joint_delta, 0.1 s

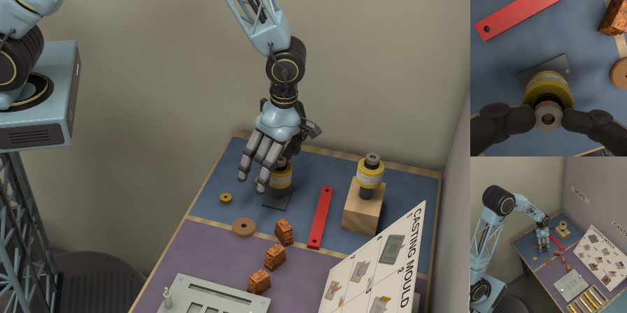R joints 10 37 -4 113 4 30 128, 644 -130 966, -1 0 -100, -81 -58 1, 23, tips 0 -24 157, 30 94 176, 0 21 159, -30 94 176. Torso joints 609. Camera 403 -1133 1842, 10 76 -64, 99 -14 -1

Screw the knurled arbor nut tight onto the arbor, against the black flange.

R506501504500505500498485t500509496i500500500m500485493r500500500
